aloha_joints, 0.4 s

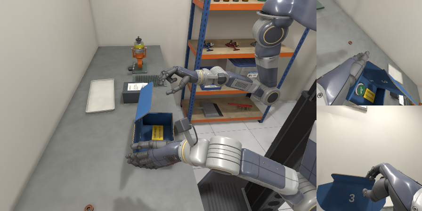R joints 9 -14 -25 123 -7 -16 28, 481 -62 250, 74 46 -49, 63 -24 74, 30, tips 15 24 125, 24 69 125, 6 69 125, -10 40 64, -21 39 58. L joints 60 18 -52 110 49 -70 73, 518 145 203, 31 -91 -26, -77 -40 50, 29, tips 55 -104 74, 27 -143 97, 4 -153 102, -18 -144 97, -40 -123 85. Torso joints 607. Base. Camera 494 525 616, 2 -79 -61, -100 -3 1
[1.049, 0.308, -0.903, 1.913, 0.851, -1.214, 1.276, 0.30, 0.055, -0.104, 0.074, 0.027, -0.143, 0.097, 0.004, -0.153, 0.102, -0.018, -0.144, 0.097, -0.040, -0.123, 0.085, 0.159, -0.250, -0.438, 2.144, -0.122, -0.285, 0.495, 0.31, 0.015, 0.024, 0.125, 0.024, 0.069, 0.125, 0.006, 0.069, 0.125, -0.010, 0.040, 0.064, -0.021, 0.039, 0.058, 0.607, 0.000, 0.000, 0.000]

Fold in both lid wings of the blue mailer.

[1.049, 0.307, -0.903, 1.913, 0.851, -1.214, 1.275, 0.30, 0.055, -0.104, 0.074, 0.027, -0.143, 0.097, 0.004, -0.153, 0.102, -0.018, -0.144, 0.097, -0.040, -0.123, 0.085, 0.159, -0.253, -0.325, 2.226, 0.116, -0.529, 0.560, 0.31, 0.015, 0.024, 0.125, 0.024, 0.069, 0.125, 0.006, 0.069, 0.125, -0.010, 0.040, 0.065, -0.021, 0.039, 0.059, 0.607, 0.000, 0.000, 0.000]
